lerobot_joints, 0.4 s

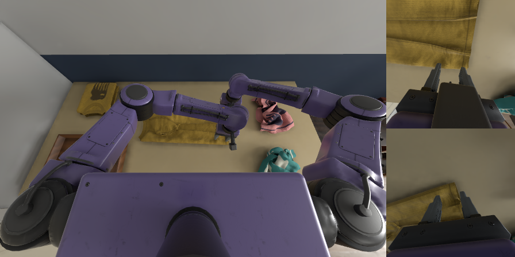R joints 83 47 77 101 -72 -84 -91, 491 -178 863, 0 6 -100, -16 -99 -6, 46. L joints 81 -10 76 84 -68 -97 117, 337 -144 862, 0 7 -100, -16 -98 -7, 46. Torso joints 787. Base. Head 0 66. Camera 110 0 1480, 41 0 -91, 0 -100 0
{"right_j1.pos": 83.4, "right_j2.pos": 46.9, "right_j3.pos": 77.1, "right_j4.pos": 101.1, "right_j5.pos": -72.1, "right_j6.pos": -83.9, "right_j7.pos": -91.3, "right_grip.pos": 49, "left_j1.pos": 80.7, "left_j2.pos": -10.0, "left_j3.pos": 75.9, "left_j4.pos": 84.4, "left_j5.pos": -68.0, "left_j6.pos": -96.9, "left_j7.pos": 116.7, "left_grip.pos": 49, "t1.pos": 787.2, "forward.pos": 0.0, "left.pos": 0.0, "turn_left.pos": 0.0, "pan.pos": -0.1, "tilt.pos": 65.9}

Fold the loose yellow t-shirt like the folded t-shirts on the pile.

{"right_j1.pos": 81.1, "right_j2.pos": 46.8, "right_j3.pos": 77.9, "right_j4.pos": 100.1, "right_j5.pos": -73.5, "right_j6.pos": -82.0, "right_j7.pos": -101.5, "right_grip.pos": 49, "left_j1.pos": 77.8, "left_j2.pos": -17.1, "left_j3.pos": 75.7, "left_j4.pos": 74.0, "left_j5.pos": -68.1, "left_j6.pos": -97.6, "left_j7.pos": 123.2, "left_grip.pos": 49, "t1.pos": 788.3, "forward.pos": 0.0, "left.pos": 0.0, "turn_left.pos": 0.0, "pan.pos": -0.1, "tilt.pos": 65.8}
